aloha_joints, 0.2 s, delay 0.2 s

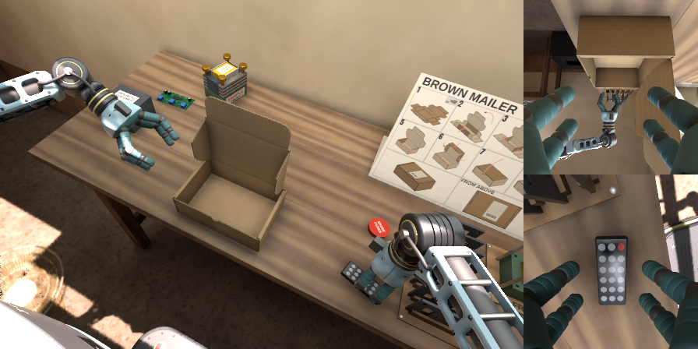R joints 111 71 -123 101 -86 76 46, 459 -375 899, 0 0 -100, -95 32 0, 57, tips 18 -37 131, 19 37 131, -19 37 131, -19 -37 131. L joints 62 66 -62 99 -50 69 21, 472 169 1002, -1 -82 -57, 100 -1 0, 67, tips 19 42 131, 19 -42 131, -19 -42 131, -19 42 131. Torso joints 675. Base. Camera 172 -205 1512, 55 22 -81, 43 -90 5
[1.091, 1.155, -1.085, 1.729, -0.877, 1.203, 0.364, 0.60, 0.019, 0.042, 0.131, 0.019, -0.042, 0.131, -0.019, -0.042, 0.131, -0.019, 0.042, 0.131, 1.939, 1.236, -2.139, 1.764, -1.499, 1.333, 0.810, 0.51, 0.018, -0.037, 0.131, 0.019, 0.037, 0.131, -0.019, 0.037, 0.131, -0.019, -0.037, 0.131, 0.675, 0.000, 0.000, 0.000]

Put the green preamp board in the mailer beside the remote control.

[1.091, 1.155, -1.085, 1.729, -0.877, 1.203, 0.364, 0.61, 0.019, 0.042, 0.131, 0.019, -0.042, 0.131, -0.019, -0.042, 0.131, -0.019, 0.043, 0.131, 1.937, 1.233, -2.139, 1.761, -1.498, 1.332, 0.803, 0.60, 0.018, -0.042, 0.131, 0.019, 0.042, 0.131, -0.019, 0.042, 0.131, -0.019, -0.042, 0.131, 0.675, 0.000, 0.000, 0.000]
